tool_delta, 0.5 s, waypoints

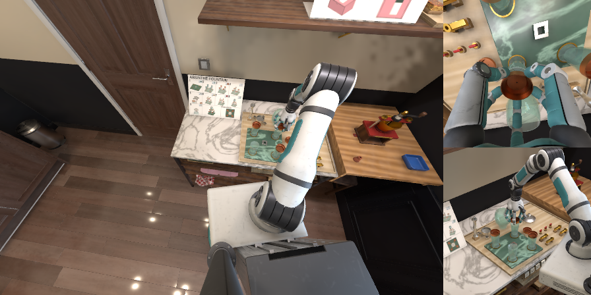R 398 783 622, -1 100 0, -23 0 97, 53, tips 0 -35 146, 33 -11 146, 20 28 146, -20 28 146, -33 -11 146. Base. Camera 1792, 0 86 50, 100 0 0

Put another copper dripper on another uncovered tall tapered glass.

R499500520500500500485t500511496i485505494m491487494r509488495l515505494 B500500500
